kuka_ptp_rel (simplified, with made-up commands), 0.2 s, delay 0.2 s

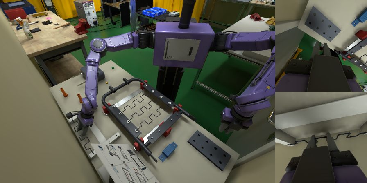R joints 98 63 51 77 -100 -51 -95, 600 -547 33, 41 -34 -85, 64 77 0, 38. L joints 123 32 46 88 -36 -82 48, 560 201 181, 0 0 -100, -26 -97 0, 15. Torso joints 755. Base. Camera 901 -149 750, -68 -12 -73, -15 99 -2

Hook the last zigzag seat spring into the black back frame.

R: PTP_REL {A1 2.81, A2 1.55, A3 0.09, A4 2.33, A5 0.92, A6 -3.24, A7 0.53}
R: GRIP(0.3)
L: PTP_REL {A1 0.11, A2 0.12, A3 -0.03, A4 0.21, A5 -0.07, A6 0.05, A7 0.05}
L: GRIP(0.0)
